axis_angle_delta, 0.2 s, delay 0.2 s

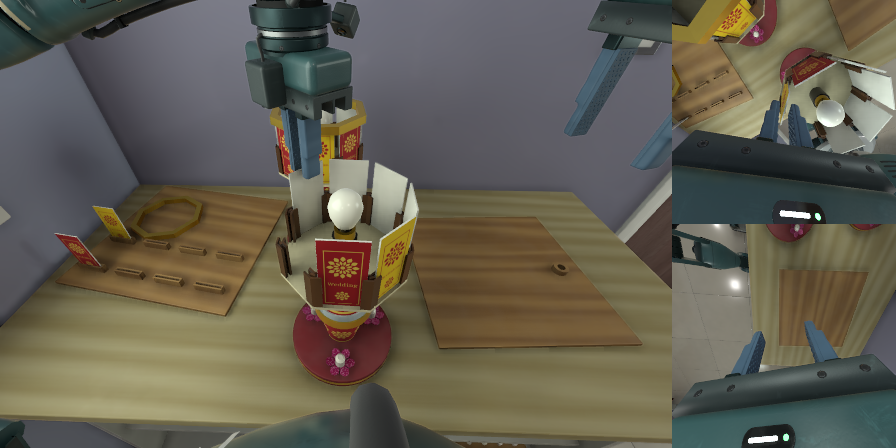R 382 -211 372, 0 0 -100, 93 37 0, 56. L 412 80 311, 0 -1 -100, -68 -74 0, 14. Base. Head 6 41. Camera 113 9 482, 75 8 -66, 11 -99 0

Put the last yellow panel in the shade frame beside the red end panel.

left position: 1.2 4.8 1.5; rotation: 0.01 0.00 1.00 11.3; gripper: 2.2
base: 0.0 0.0 0.0
head: -0.1 0.0
